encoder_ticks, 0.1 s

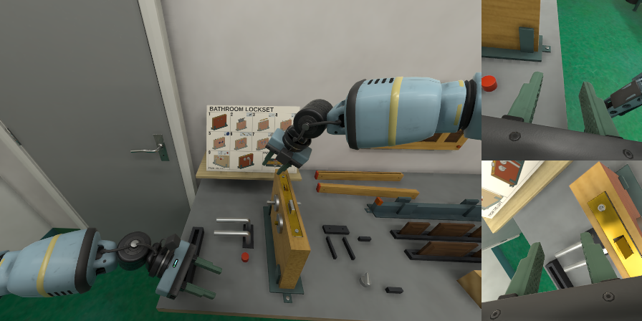R joints 135 23 -126 88 -66 44 79, 586 -85 1103, 34 30 -89, -33 -85 -41, 43. L joints 74 57 -95 117 -44 31 -90, 321 78 931, -13 -91 -40, -99 16 -4, 43. Torso joints 489. Base. Head 2 35. Camera 139 3 1430, 82 3 -57, 3 -100 0
3580,2313,620,3053,1294,2553,2941,43,2895,2699,969,3376,1547,2406,1026,43,489,0,0,2048,2070,2441

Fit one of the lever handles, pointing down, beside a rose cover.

3565,2202,597,3010,1235,2599,3225,43,2893,2697,969,3373,1548,2407,1024,43,489,0,0,2048,2070,2441
